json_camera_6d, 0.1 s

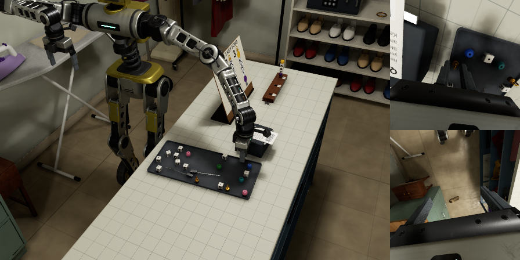R -544 -272 1571, 4 77 64, 91 24 -34, 110. L 197 108 1537, 3 77 64, -35 61 -71, 24. Base. Camera 1113, -4 -77 -64
{"right": {"position": [-0.544, -0.272, 1.571], "rotation": [0.411, -0.597, 0.689, 0.911, 0.239, -0.337], "gripper": 0.110}, "left": {"position": [0.197, 0.108, 1.537], "rotation": [0.935, 0.203, -0.292, -0.354, 0.609, -0.710], "gripper": 0.024}, "base": [0.000, 0.000, 0.000]}

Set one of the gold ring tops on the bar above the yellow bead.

{"right": {"position": [-0.544, -0.272, 1.571], "rotation": [0.411, -0.597, 0.689, 0.911, 0.239, -0.337], "gripper": 0.110}, "left": {"position": [0.198, 0.114, 1.543], "rotation": [0.931, 0.208, -0.299, -0.362, 0.606, -0.708], "gripper": 0.024}, "base": [0.000, 0.000, 0.000]}
